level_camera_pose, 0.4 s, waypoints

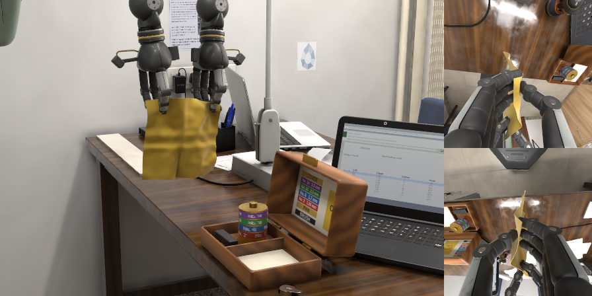R -139 282 1524, 12 99 -3, -39 8 92, 0, tips 0 -8 144, 23 7 146, 0 9 146, -23 8 146. L -26 289 1579, -2 97 -23, 54 -18 -82, 0, tips 0 8 145, 23 -2 146, 0 -8 148, -23 -2 146. Base. Camera 529, 0 24 97, 100 0 0
R465570631512599497461508592000t500500500i500500500m500500500r500500500 L493572645498597477554482418000t500500500i500500500m500500500r500500500 B500500500

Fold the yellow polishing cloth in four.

R464571633512599498461507592000t500501500i500499500m500498499r500501500 L493572645499598481538482409000t500495498m500506498
